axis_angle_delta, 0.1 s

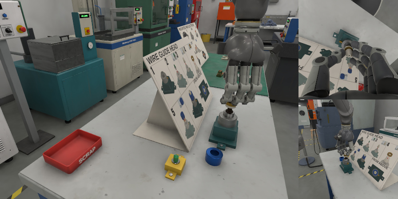R 255 -338 997, 3 6 -100, 42 91 7, 18, tips 0 -19 175, 30 16 177, 0 22 178, -30 17 177. Base. Camera 671 30 1236, -33 -83 -46, -93 37 0

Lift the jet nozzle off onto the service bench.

position: -1.7 -1.9 0.7; rotation: 0.16 0.03 -0.99 3.0; gripper: 0.3; thumb: 0.0 0.4 -0.2; index: 0.0 0.0 0.0; middle: 0.0 -0.8 -0.2; ring: 0.0 0.0 0.0
